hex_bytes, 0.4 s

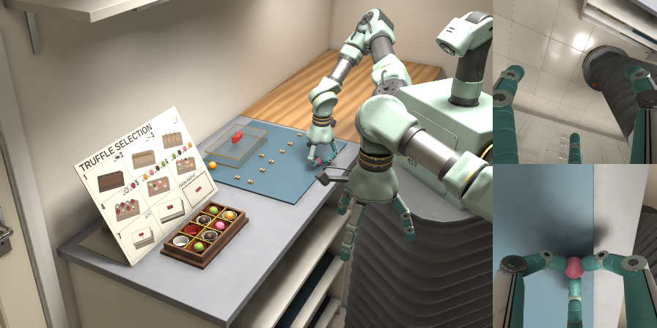R 245 917 1597, 0 100 0, 44 0 -90, 21, tips 0 -19 132, 15 8 132, -16 9 133. L 227 627 827, 0 100 0, -40 0 92, 142, tips 0 82 147, 71 -41 147, -71 -41 147. Base. Camera 1786, 0 50 87, 100 0 0

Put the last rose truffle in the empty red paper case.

7F5811805800800800F5C800800800800800800800800800800800800800800800000800800800800800800800800800800800800
